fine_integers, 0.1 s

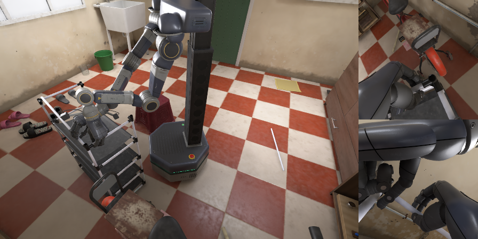R 558 316 739, 53 36 -77, 55 55 63, 6, tips 13 35 123, 23 57 125, 6 56 125, -10 43 56, -22 42 51. L 478 355 726, 38 -16 -91, 62 -68 38, 3, tips 15 -41 123, 24 -61 127, 7 -57 125, -10 -43 56, -22 -42 51. Base. Camera 179 984 1392, -14 -73 -67, -98 17 1
55802,31599,73903,10726,24348,8127,643,1347,3482,12341,2287,5688,12482,551,5562,12497,-1044,4275,5588,-2204,4185,5093,47840,35488,72642,26005,10568,4231,284,1478,-4082,12271,2444,-6075,12726,650,-5656,12530,-1012,-4265,5580,-2199,-4180,5066,0,0,0

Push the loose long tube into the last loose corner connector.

55011,32243,73773,10630,24476,8157,55,2039,5764,11439,2150,4774,12149,511,4258,11793,-1066,4306,5571,-2165,4182,5090,48444,35040,73051,26032,10391,4333,0,1549,-3755,12483,2342,-5461,12522,644,-5534,12514,-1012,-4065,6580,-2099,-3880,5966,7,-12,-2
